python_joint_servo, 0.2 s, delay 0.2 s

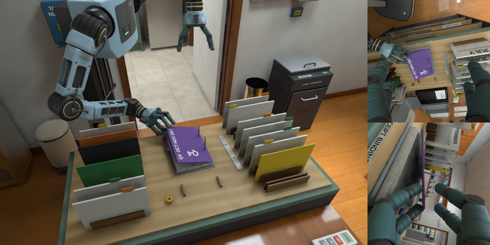R joints -24 38 -50 109 -85 -79 102, 333 -249 84, 92 -38 -11, 19 16 97, 17, tips 19 -17 131, 19 17 131, -19 16 131, -19 -18 131. L joints 117 13 -100 94 -64 71 91, 418 -71 372, 5 -23 -97, 97 23 0, 112, tips 19 66 131, 19 -66 131, -19 -66 131, -19 66 131. Torso joints 843. Base. Camera 534 -999 768, -14 75 -65, 99 17 -2
right.servo_j([-0.425, 0.669, -0.880, 1.899, -1.487, -1.385, 1.779])
right.gripper.move(0.017)
right.move_thumb(0.019, -0.017, 0.131)
right.move_index(0.019, 0.017, 0.131)
right.move_middle(-0.019, 0.016, 0.131)
right.move_ring(-0.019, -0.018, 0.131)
left.servo_j([2.045, 0.229, -1.748, 1.649, -1.118, 1.248, 1.589])
left.gripper.move(0.112)
left.move_thumb(0.019, 0.066, 0.131)
left.move_index(0.019, -0.066, 0.131)
left.move_middle(-0.019, -0.066, 0.131)
left.move_ring(-0.019, 0.066, 0.131)
torso.move(0.843)
base.move(0.000, 0.000, 0.000)

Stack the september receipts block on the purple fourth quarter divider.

right.servo_j([-0.501, 0.675, -0.939, 1.942, -1.570, -1.439, 1.727])
right.move_index(0.019, 0.016, 0.131)
right.move_ring(-0.019, -0.017, 0.131)
left.servo_j([2.044, 0.229, -1.748, 1.647, -1.118, 1.248, 1.587])
